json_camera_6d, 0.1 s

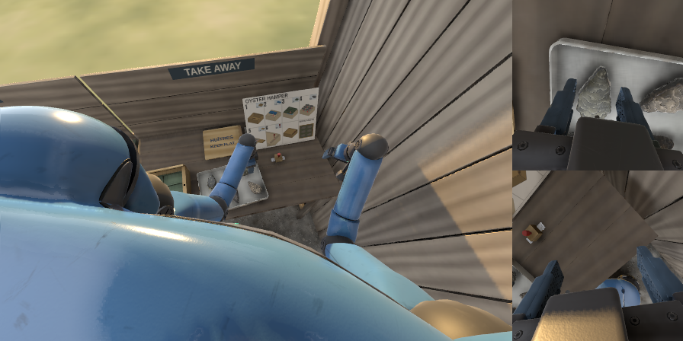R 334 -44 702, 5 10 99, 93 36 -8, 94. L -37 -20 941, 0 46 89, 28 85 -45, 52. Base. Camera 878, 0 -46 -89
{"right": {"position": [0.334, -0.044, 0.702], "rotation": [0.366, -0.928, 0.073, 0.929, 0.360, -0.081], "gripper": 0.094}, "left": {"position": [-0.037, -0.020, 0.941], "rotation": [0.961, -0.245, 0.126, 0.276, 0.851, -0.447], "gripper": 0.052}, "base": [0.000, 0.000, 0.000]}

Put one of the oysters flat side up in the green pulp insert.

{"right": {"position": [0.334, -0.044, 0.702], "rotation": [0.366, -0.928, 0.073, 0.929, 0.360, -0.081], "gripper": 0.094}, "left": {"position": [-0.037, -0.013, 0.953], "rotation": [0.959, -0.253, 0.126, 0.282, 0.854, -0.438], "gripper": 0.052}, "base": [0.000, 0.000, 0.000]}
